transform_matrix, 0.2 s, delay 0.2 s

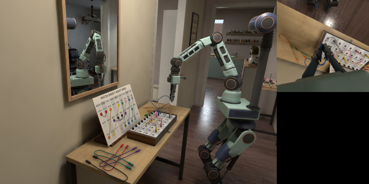R 481 16 992, 3 0 -100, -29 96 -1, 11. Base. Camera 622 1502 1450, 8 -96 -28, -99 -9 3
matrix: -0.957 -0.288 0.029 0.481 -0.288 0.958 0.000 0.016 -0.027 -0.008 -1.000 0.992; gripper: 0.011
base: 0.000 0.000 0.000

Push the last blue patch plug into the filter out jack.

matrix: -0.939 -0.166 0.300 0.498 -0.160 0.986 0.045 0.092 -0.304 -0.005 -0.953 0.983; gripper: 0.000
